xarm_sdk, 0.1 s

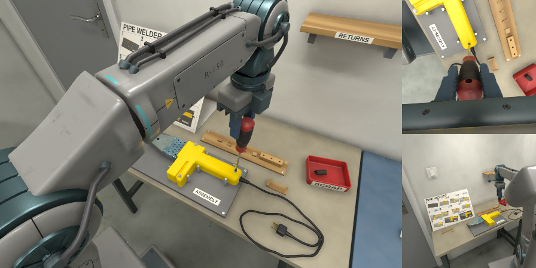R 489 -31 220, 0 -1 -100, 99 -11 0, 31. Camera 192 -193 567, 49 46 -74, 67 -74 -3
arm.set_servo_cartesian([489.1, -31.2, 220.3, 179.9, 0.3, 83.8])
arm.set_gripper_position(239)

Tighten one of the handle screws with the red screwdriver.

arm.set_servo_cartesian([490.8, -31.7, 217.3, 180.5, 0.1, 59.3])
arm.set_gripper_position(167)
